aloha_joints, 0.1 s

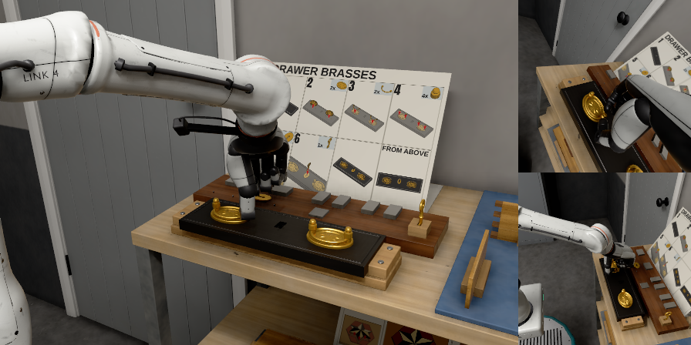R joints 13 -5 112 18 58 -77, 563 -1 56, 0 0 -100, 85 53 0, 9, tips 24 45 154, 25 88 157, 9 62 105, -14 57 94, -30 56 85. Torso joints 308. Base. Camera -158 -458 471, 80 47 -37, 50 -87 -3
[0.221, -0.087, 1.963, 0.316, 1.015, -1.345, 0.06, 0.024, 0.045, 0.154, 0.025, 0.088, 0.157, 0.009, 0.062, 0.105, -0.014, 0.057, 0.094, -0.030, 0.056, 0.085, 0.308, 0.000, 0.000, 0.000]

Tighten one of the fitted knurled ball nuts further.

[0.198, -0.114, 1.950, 0.265, 1.005, -1.223, 0.06, 0.024, 0.045, 0.154, 0.026, 0.088, 0.157, 0.009, 0.062, 0.105, -0.014, 0.057, 0.093, -0.030, 0.056, 0.084, 0.308, 0.000, 0.000, 0.000]
